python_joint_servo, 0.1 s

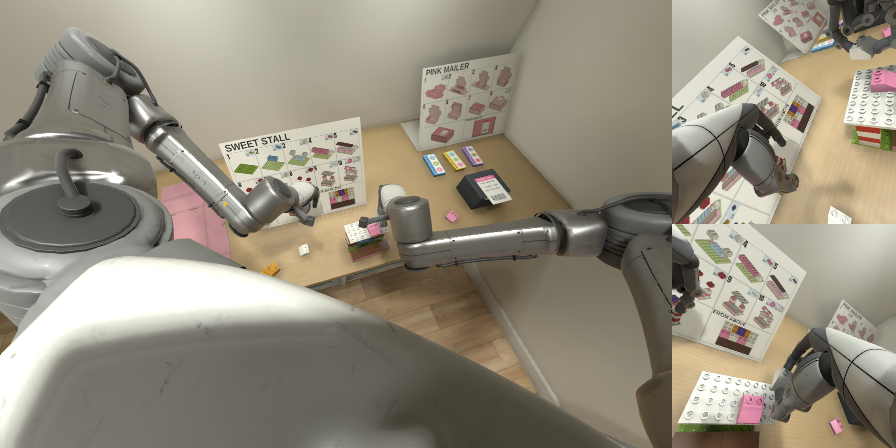R joints 68 31 -103 123 10 -79 105, 493 51 146, 11 4 -99, 93 36 11, 15, tips 16 29 122, 18 71 123, 7 48 67, -11 46 60. L joints 64 70 -124 140 -7 -71 123, 419 250 123, -1 0 -100, -100 -2 1, 30, tips 13 -19 134, 16 -83 136, 7 -47 80, -11 -44 71. Torso joints 822. Base. Head 24 61. Camera 115 28 722, 44 20 -88, 41 -91 0
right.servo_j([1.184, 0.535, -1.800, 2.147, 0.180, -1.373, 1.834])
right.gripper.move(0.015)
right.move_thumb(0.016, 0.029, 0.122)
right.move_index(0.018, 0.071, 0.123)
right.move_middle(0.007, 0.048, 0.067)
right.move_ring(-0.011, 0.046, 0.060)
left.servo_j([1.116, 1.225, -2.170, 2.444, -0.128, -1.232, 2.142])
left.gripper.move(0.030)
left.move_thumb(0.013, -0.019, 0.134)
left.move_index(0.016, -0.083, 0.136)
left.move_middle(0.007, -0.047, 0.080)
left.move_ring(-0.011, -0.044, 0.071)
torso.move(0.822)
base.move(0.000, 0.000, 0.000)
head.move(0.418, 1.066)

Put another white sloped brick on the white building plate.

right.servo_j([1.212, 0.547, -1.816, 2.207, 0.182, -1.294, 1.750])
right.gripper.move(0.000)
right.move_thumb(0.017, 0.037, 0.119)
right.move_index(0.019, 0.065, 0.121)
right.move_middle(0.007, 0.048, 0.068)
left.move_index(0.016, -0.082, 0.135)
left.move_middle(0.007, -0.047, 0.079)
head.move(0.417, 1.066)
